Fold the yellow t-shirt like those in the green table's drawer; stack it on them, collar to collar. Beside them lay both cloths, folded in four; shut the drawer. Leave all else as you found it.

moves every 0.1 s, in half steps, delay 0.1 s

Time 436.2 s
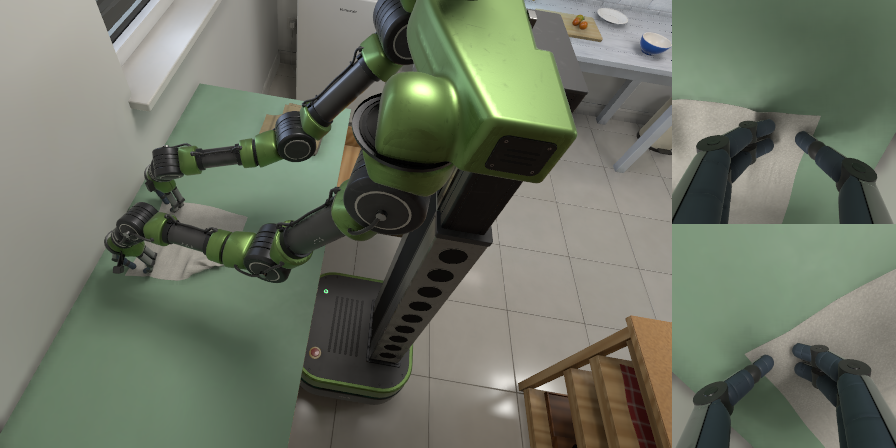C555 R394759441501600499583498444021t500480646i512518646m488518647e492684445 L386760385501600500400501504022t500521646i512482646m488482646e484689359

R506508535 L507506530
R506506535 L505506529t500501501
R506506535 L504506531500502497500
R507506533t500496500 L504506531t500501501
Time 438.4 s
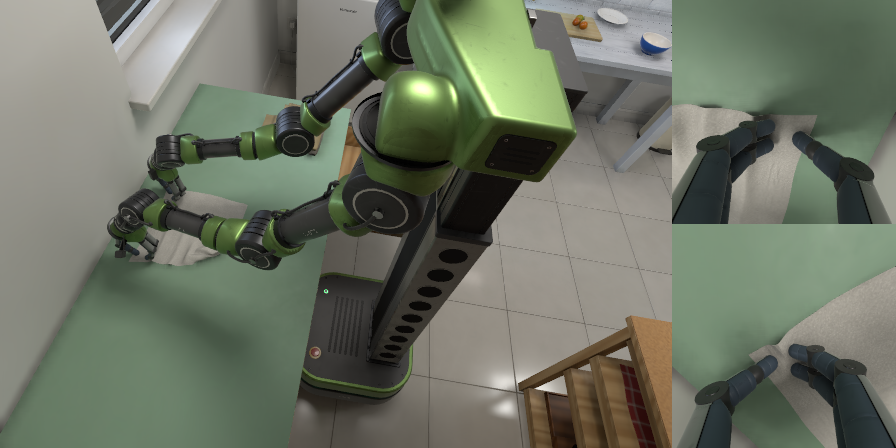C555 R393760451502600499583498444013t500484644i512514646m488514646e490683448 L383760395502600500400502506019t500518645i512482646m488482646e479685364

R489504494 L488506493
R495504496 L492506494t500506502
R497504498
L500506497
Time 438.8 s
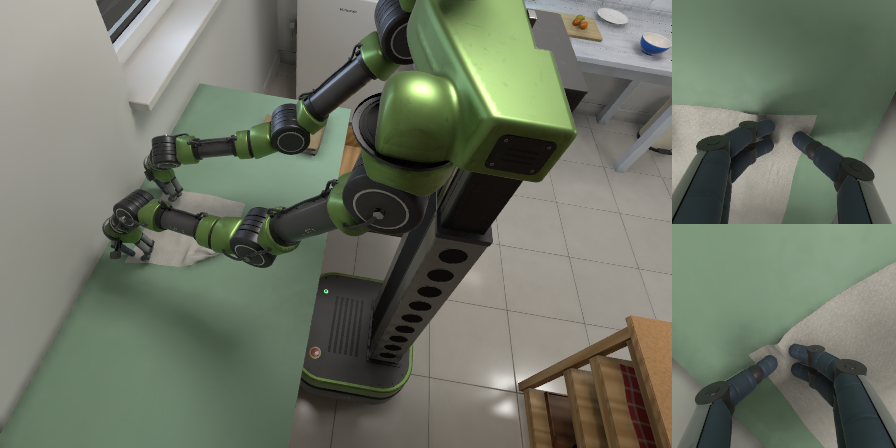C555 R391760450502600499583498444013t500484644i512514646m488514646e488681448 L381760394502600500400502506019t500518645i512482646m488482646e477683364

hold
Lt500506502
hold
R504502501 L504504498
R506494499500498500500 L505498496
R507486500500494500500t500498501 L507488498t500511501i500496500m500496500
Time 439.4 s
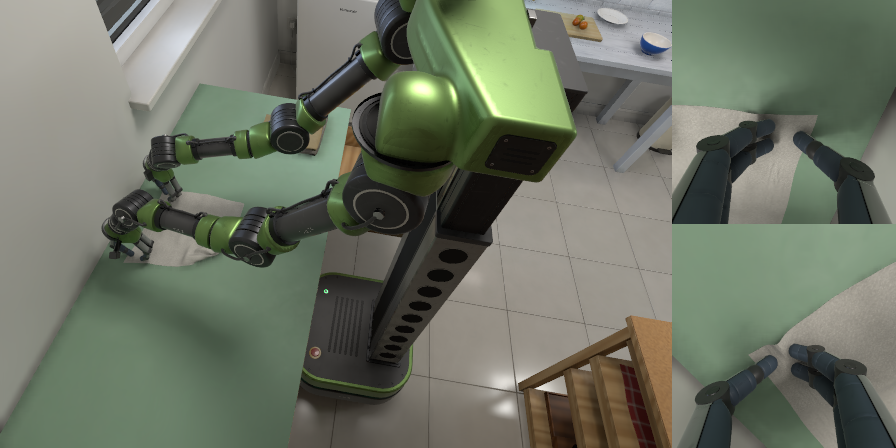C555 R391760450502600499583498444013t500484645i512514646m488515646e488681448 L381759394502600500400502506020t500519646i512482646m488482646e477683364

R511474499500488500500t500496501i500504501m500503501 L512476497t500515500i500492500m500492500
R515464497500484500500t500493501i500508501m500508501 L518466496t500514500
R526466495500478500500t500491500i500511500m500511500 L528466496t500503499
R538472494500474500500t500492500i500509500 L539472495499502502500t500496499
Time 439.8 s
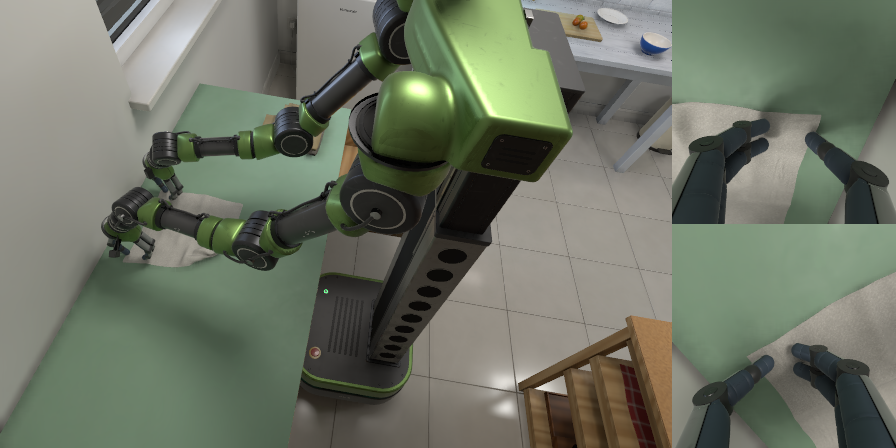C555 R392756450502600499587498451026t500478646i512520647m488521647e492685448 L383756393503600500400503506042t500534646i512475647m488475646e480686363

R546480493500470500500i500506500 L548480494t500494499
R549484492500468500500 L553484493500504500500
R553488493500468500500 L556488493t500498500
R555488491500470500500 L559488492500504500500
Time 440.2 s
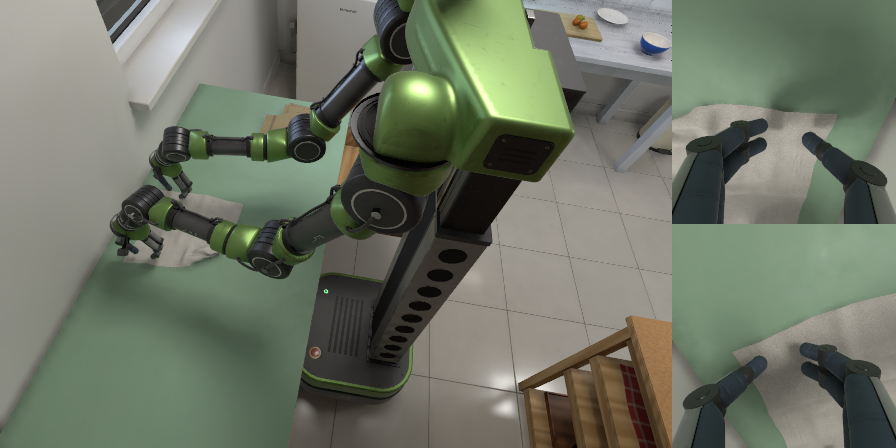C555 R400753449502600499594498466036t500473645i512526647m488526647e502691449 L391753392502600500400502507037t500528645i512474647m488474646e488691360

R557490491500474500500 L559490492
R557490491500476500500 L559490492
R557496491500482500500 L557494491500502500500
R555500491500488500500 L556498493500504500500
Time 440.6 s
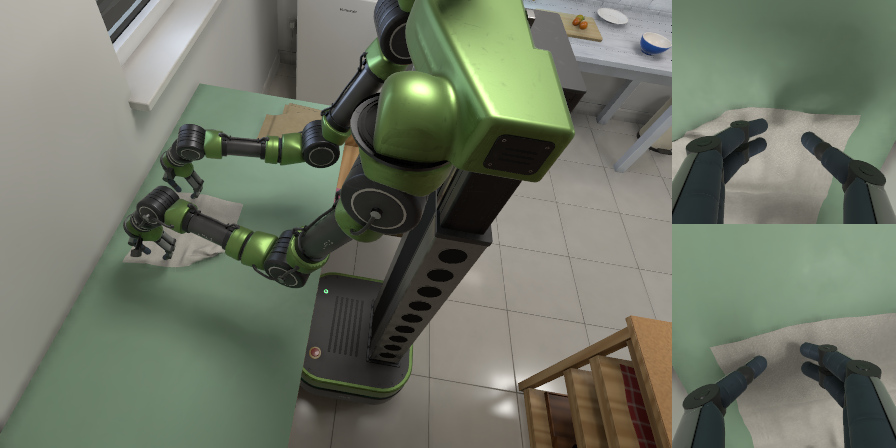C555 R408751448502600500598498479036t500473645i512526647m488526647e511696450 L400751391502600500400502509036t500528645i512474647m488474646e497696357

R549504492 L552504492
R545506494 L545506494
R536506495498498499500 L536506495501502498500
R528504496 L528506496
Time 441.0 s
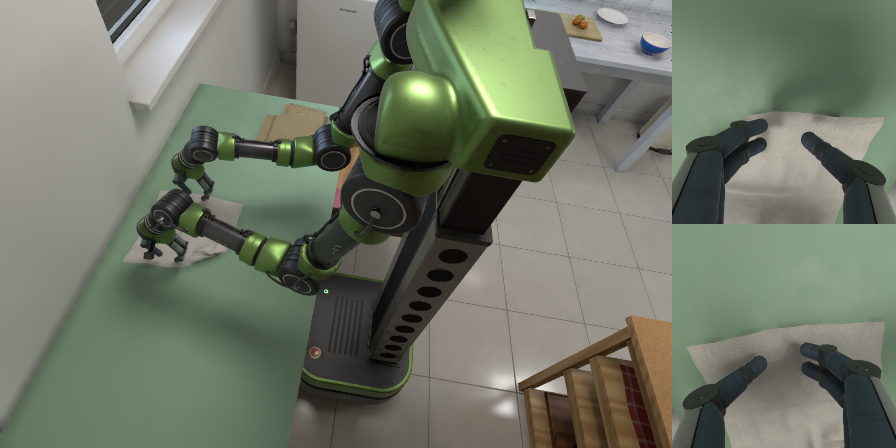C555 R416752447502600500598498482036t500473645i512526647m488526647e518698450 L407752390502600500401502510036t500528645i512474647m488474646e504698355

R517502498
hold
hold
R503500500
hold
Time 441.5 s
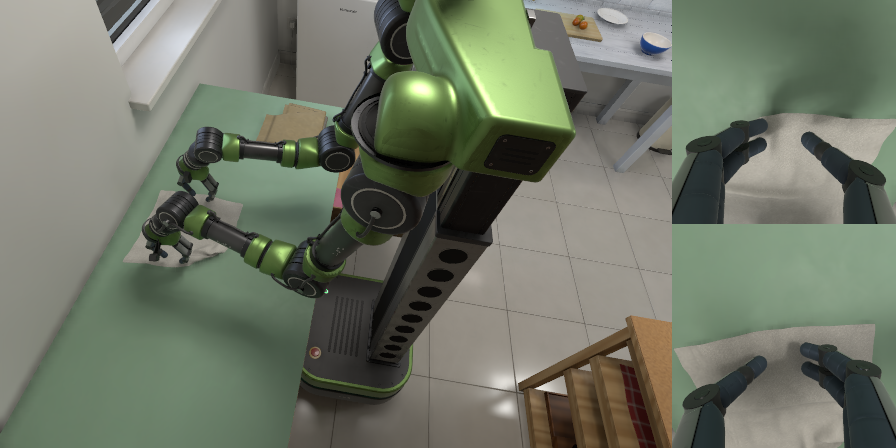C555 R418753446502600499598498482036t500473645i512526647m488526647e520699451 L409753390502600500401502511036t500528645i512474647m488474646e506699354

L503498500
R500500500t500498500i500502500m500502500 L500500500t500502500i500498500m500498500
R499504502 L499504502
R495510504i500502500 L492510504500502500500
R492516507500498500500 L490516507
R491522508 L488520506
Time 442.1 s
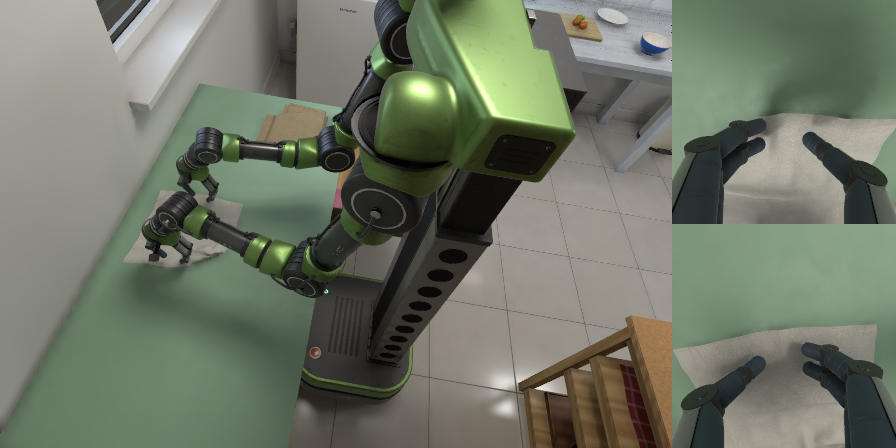C555 R417754447502600499598497482040t500471646i512527647m488528647e519699451 L409754390502600500401502511040t500529645i512472647m488472646e505699355

R491524508 L488524506499502502500
R495524506502498501500 L492524504
R499522502 L496524502500502500500
R502520501 L499520502
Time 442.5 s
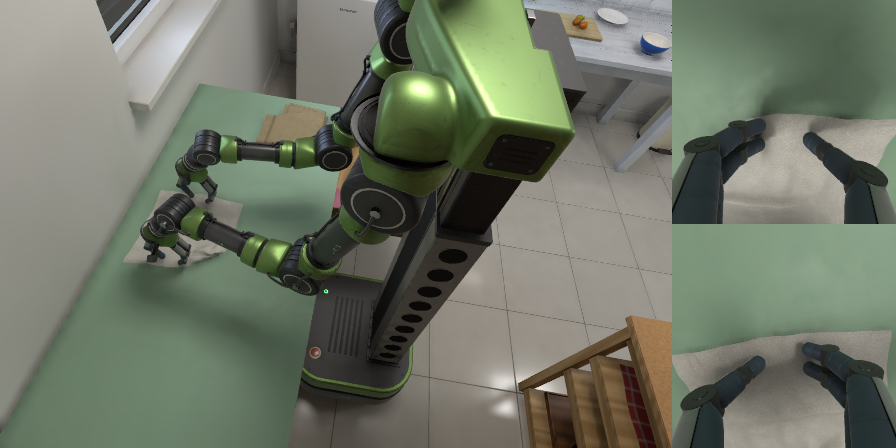C555 R415758448502600500599498483040t500471646i512528647m488528647e518698451 L407758391502600500401502512040t500529645i512472647m488472646e503698356

R503516500 L503516500
R501510498 L502510501
L503506500
R503506500
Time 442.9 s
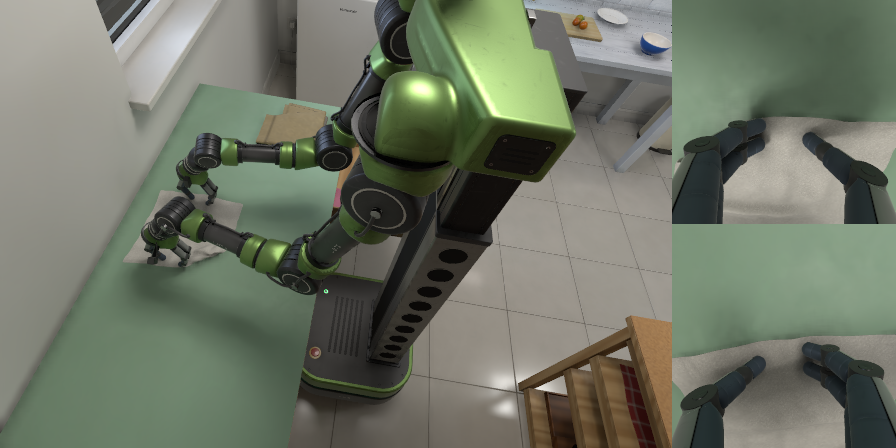C555 R415760448502600500599498484040t500471645i512528647m488528647e518698451 L406760391502600500401502513040t500529645i512472647m488472646e502698356

hold
Ri500499500
Rt500504499i500496499m500497499 Lt500495499i500505499m500504499
Rt500508498i500493498m500493498 Lt500489497i500509498m500509498
R503506500t500513497i500490498m500490498 Lt500484496i500512497m500512497
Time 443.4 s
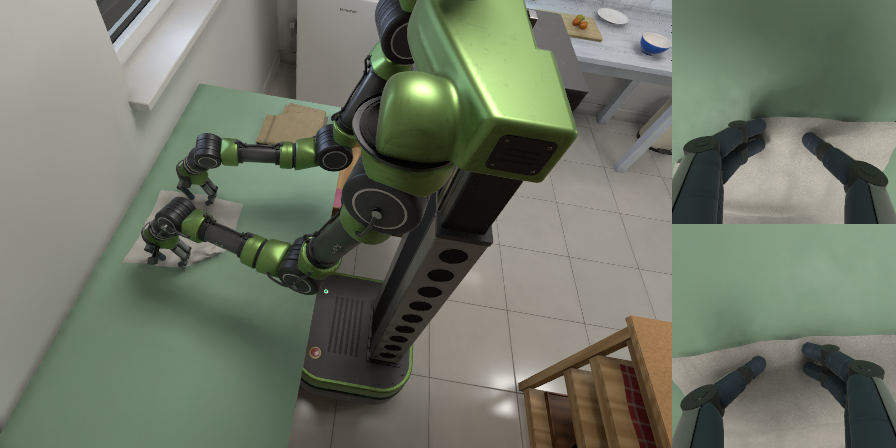C555 R415760448501600500599499484035t500473644i512525646m488526646e518698451 L406760391502600500401502513034t500526644i512475646m488475646e502698356

Rt500515496i500489498m500489498 Lt500484495i500512497m500513497
Rt500516495i500487497m500488497 L503502500t500490497i500509498
Rt500508498i500492499m500492499 Lt500497500i500504500m500504500
Rt500502500i500497500m500496500 Lt500501502i500501501m500500501
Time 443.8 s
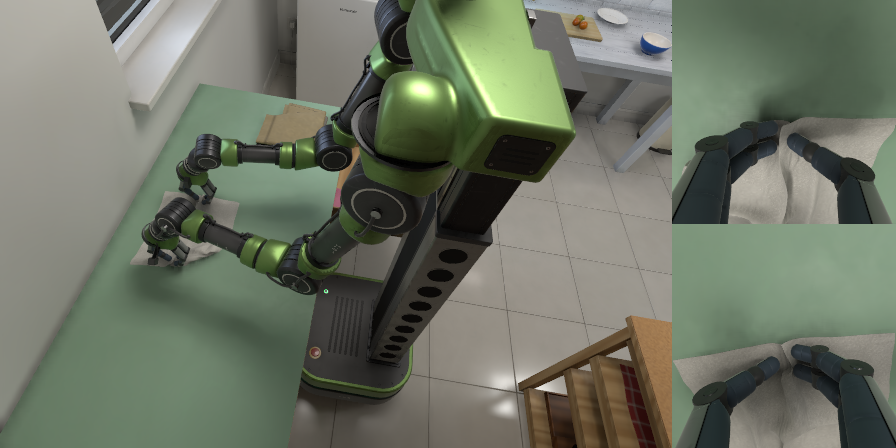C555 R415761448502600500599498484006t500490640i512513643m488513643e518698451 L407761391502600500401502513008t500511640i512487643m488487643e502698356

Rt500494503i500504502m500503502 Lt500506503i500496502m500496502
Rt500488505i500509503m500509503 Lt500510504i500492503m500492503
Rt500487504i500510503m500510503 Lt500511504i500491503m500491503
Rt500490503i500510503m500511503 Lt500511503i500491502m500491502
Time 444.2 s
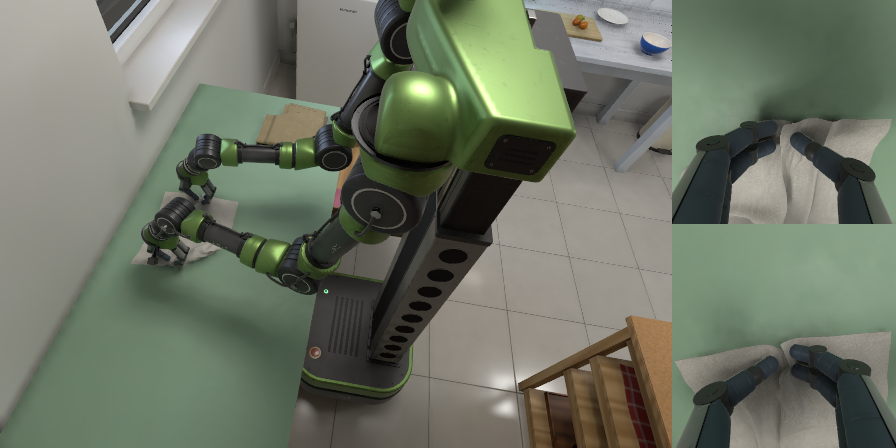C555 R415760448502600500599498484018t500482644i512518645m488518645e518698451 L406760391502600500401502513019t500518644i512482645m488482646e502698356

Rt500491502i500509502m500508502 Lt500510503i500492502m500492502
Rt500493502m500507502 Lt500509502m500494501
Ri500506501 Lt500508502i500495501
Rt500501500i500499500m500499500 Lt500499500i500501500m500502500
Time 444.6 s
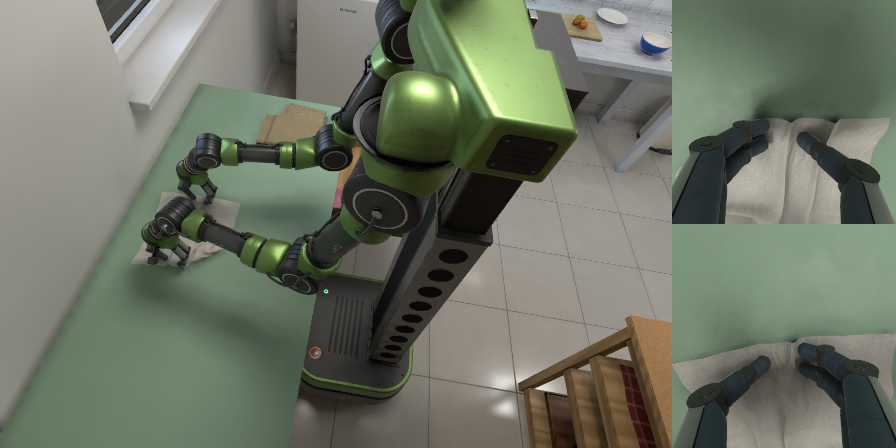C555 R415760448502600500599498484031t500476645i512524647m488524647e518698451 L406760391502600500401502513031t500523645i512476647m488475647e502698356

Rt500508498i500493498m500493498 Lt500493498i500506498m500507498
Rt500514496i500487497m500488497 Lt500487496i500511497m500511497
Rt500516494i500487496m500487496 Lt500484494i500513496m500513496
Rt500512495i500489497m500489497 Lt500486495i500511497m500511497
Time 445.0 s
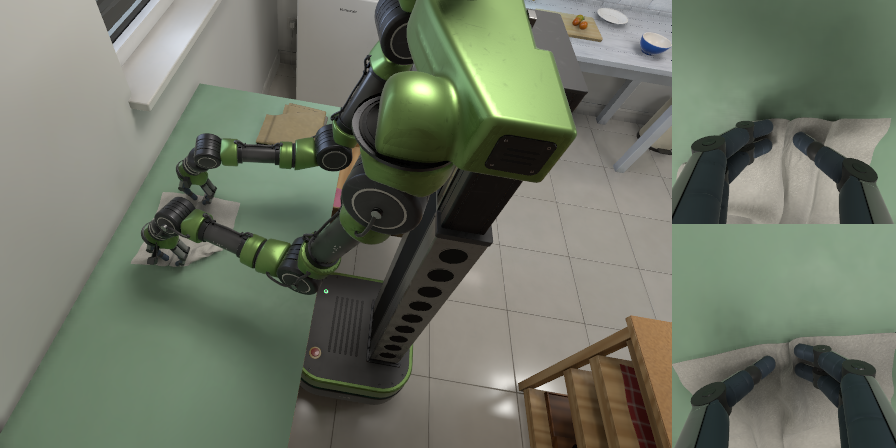C555 R415760448502600500599498484010t500488642i512515644m488514644e518698451 L406760391502600500401502513012t500513642i512484644m488484644e502698356

Rt500505499i500494499m500495499 Lt500492498
Rt500499502i500499501m500499501 Lt500498501i500503500m500503500
Rt500496503i500502502m500502502 Lt500502502i500500501m500500501
Rt500496503 Lt500503502i500499502
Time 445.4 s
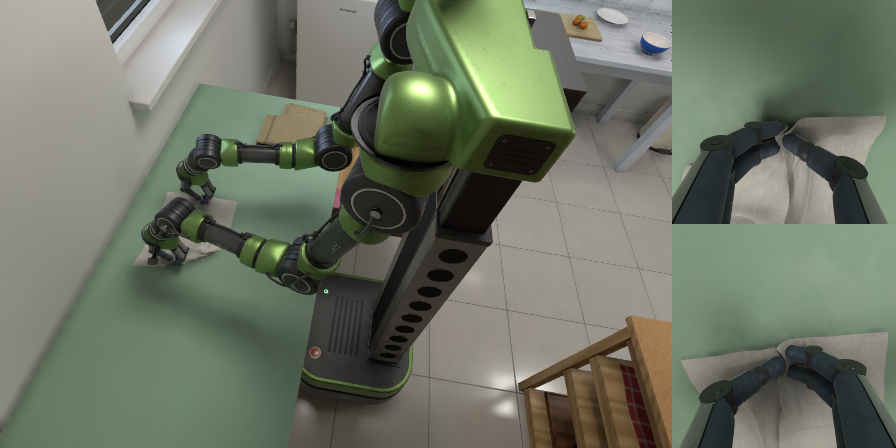C555 R415760448502600500599498484002t500492641i512510644m488510644e518698451 L406761391502600500401502513001t500507641i512489643m488489644e502698356

Rt500496503i500502502 Lt500503502m500499501
Rt500496503i500502502m500502502 Lt500504503i500498502m500498502
Rt500496502 Li500497502
Rt500496502 Lt500503502
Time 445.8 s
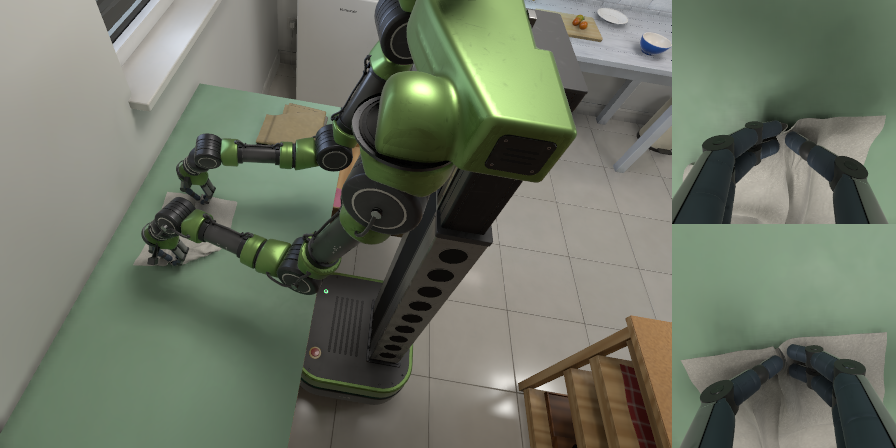C555 R415760448502600500599498484005t500490643i512512645m488512646e518698451 L407760391502600500401502513005t500510643i512489645m488488645e502698356

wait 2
Rt500501500i500498499m500498499 Lt500498500i500501500m500502500
Rt500508497i500492497m500493497 Lt500491497i500507498m500507498
Rt500515493i500487495m500487495 Lt500484492i500512495m500513495
Rt500514493i500488495m500488495 Lt500484492i500513495m500513495
Rt500513494i500489496m500489496 Li500511496m500512496
